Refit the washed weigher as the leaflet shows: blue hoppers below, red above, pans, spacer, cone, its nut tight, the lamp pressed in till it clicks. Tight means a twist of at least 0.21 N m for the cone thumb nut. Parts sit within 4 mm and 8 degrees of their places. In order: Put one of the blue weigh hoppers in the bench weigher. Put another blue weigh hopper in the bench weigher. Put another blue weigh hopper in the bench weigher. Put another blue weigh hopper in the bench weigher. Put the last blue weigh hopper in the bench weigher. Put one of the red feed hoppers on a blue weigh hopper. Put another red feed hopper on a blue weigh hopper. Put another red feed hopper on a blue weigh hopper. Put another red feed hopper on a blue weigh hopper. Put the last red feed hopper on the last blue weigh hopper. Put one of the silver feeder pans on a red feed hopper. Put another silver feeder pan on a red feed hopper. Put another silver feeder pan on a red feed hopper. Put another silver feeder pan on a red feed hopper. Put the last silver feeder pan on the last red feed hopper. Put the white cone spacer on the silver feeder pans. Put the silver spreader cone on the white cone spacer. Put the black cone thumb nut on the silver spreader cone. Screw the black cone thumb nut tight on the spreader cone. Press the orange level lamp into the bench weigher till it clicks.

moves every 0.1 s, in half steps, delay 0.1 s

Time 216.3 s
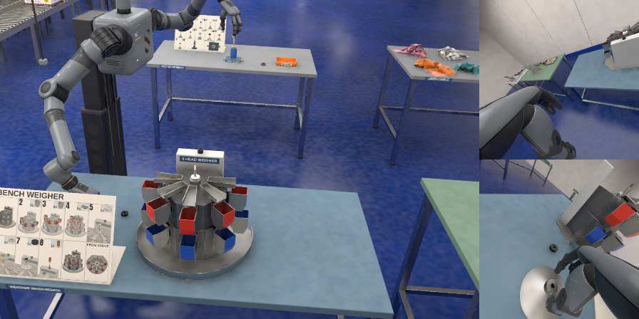C531 R365778600500600500600500494028t517515624i526576625m506544575r487540567e318683670 L494643797500600500424500566069t517496624i527411625m506411625r487460567e429651864

R500516500t500501500i500499500m500501500
R500508500500500500500t500501500
Ri500502500
hold
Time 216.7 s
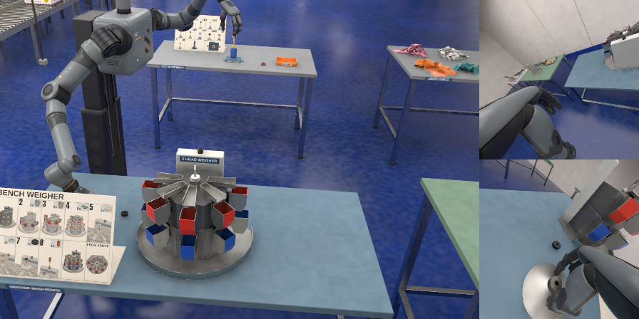C531 R365782600500600500600500495025t517517624i526573625m506544575r487540567e320685669 L494643797500600500424500566069t517496624i527411625m506411625r487460567e429651864

Rm500499500
Rt500503500i500497500
Rt500508500i499492500
Rt500512500i499489500
Rt500511500i499489500
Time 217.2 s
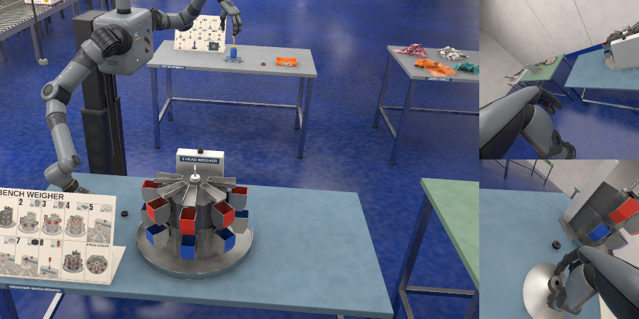C531 R365782600500600500600500495018t517522624i526570625m506544575r487540567e320685669 L494643797500600500424500566069t517496624i527411625m506411625r487460567e429651864

Rt500511500i499490500
Rt500502499i500497499
Rt501507497i499492496m500500497r500500497
Rt502513495i499486494
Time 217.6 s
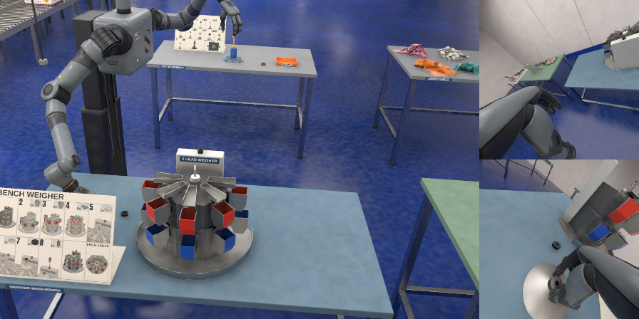C531 R365782600500600500600500495011t516527624i525565626m506543575r487540567e320685669 L494643797500600500424500566069t517496624i527411625m506411625r487460567e429651864

R503496499t502514496m500500497r500500497
R508474497t502516496i499486496m500500497r500500497e486484496
R516448494t503515496m500500497r500500497
R530426491m500500497
